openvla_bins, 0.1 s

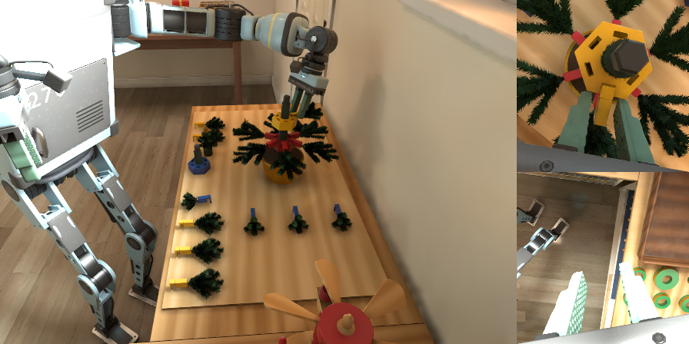R -349 -10 527, 0 79 61, 41 56 -73, 34. L 116 -178 1022, -27 86 43, -56 -50 66, 24. Base. Camera 700, 0 -79 -61

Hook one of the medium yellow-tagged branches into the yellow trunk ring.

128 128 128 128 128 128 78 128 129 129 128 128 128 55 128 128 128
